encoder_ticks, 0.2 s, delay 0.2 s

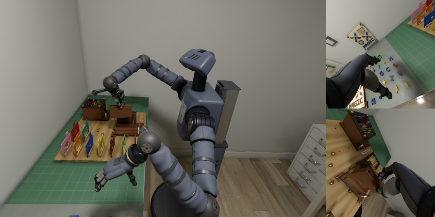R joints 119 14 -116 84 109 -115 129, 493 -140 242, -35 -5 -93, 22 -98 -3, 12, tips 15 32 124, 23 60 125, 6 59 125, -10 43 56, -22 42 51. L joints 7 63 35 121 70 -103 14, 407 455 245, 0 0 -100, -100 0 0, 96, tips 15 12 123, 21 -106 124, 4 -106 125, -13 -107 122, -28 -104 102. Torso joints 648. Base. Camera 305 902 784, -7 -88 -46, -100 4 7
3398,2208,727,3008,3288,740,3517,12,15,32,124,23,60,125,6,59,125,-10,43,56,-22,42,51,2123,2759,2449,3426,2849,872,2203,96,15,12,123,21,-106,124,4,-106,125,-13,-107,122,-28,-104,102,648,0,0,2048

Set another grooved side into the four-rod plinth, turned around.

3415,2185,671,2993,3408,762,3641,0,14,56,115,22,49,121,5,44,118,-11,42,56,-22,42,51,2122,2758,2449,3426,2848,873,2203,96,15,12,123,21,-106,124,4,-106,125,-13,-107,122,-28,-104,102,649,0,0,2048
